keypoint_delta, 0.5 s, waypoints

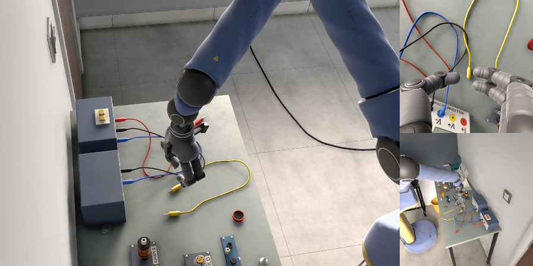R 17 1183 824, 0 100 1, 58 0 -82, 24, tips 0 -24 159, 15 22 160, -15 23 160. Base. Camera 1248, 5 77 63, 100 -6 0

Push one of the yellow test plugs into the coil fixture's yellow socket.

R505539495502502491501500501t500501500i500500500m500500500 B500500500
